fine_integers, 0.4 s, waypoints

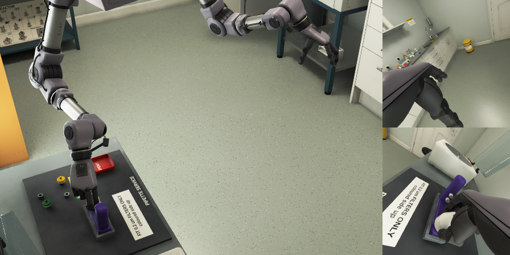R 421 -457 849, -1 -1 -100, 88 -47 0, 32, tips 13 23 124, 23 70 125, 5 70 125, -12 41 56, -28 39 51. L 576 429 1061, 13 -4 -99, -86 -50 -9, 96, tips 15 12 123, 26 -105 124, 5 -106 125, -16 -106 122, -40 -102 103. Base. Camera 1515 -968 1990, -61 52 -60, 66 75 -2
42138,-45690,84898,26959,16094,-187,3196,1329,2319,12396,2254,7005,12530,500,7027,12504,-1165,4150,5600,-2753,3917,5113,57617,42910,106077,-26854,15554,-2004,9600,1504,1197,12309,2592,-10542,12444,500,-10618,12530,-1612,-10634,12168,-3972,-10202,10318,0,0,0

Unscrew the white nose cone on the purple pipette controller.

42151,-45748,84865,18282,25537,-10,1773,1982,6537,10499,2069,4653,11730,500,4917,11594,-1163,4339,5532,-2730,3926,5098,57621,42884,106023,-26845,15544,-2008,9600,1500,1195,12310,2592,-10540,12445,500,-10616,12531,-1612,-10634,12168,-3972,-10201,10319,-21,-37,-3
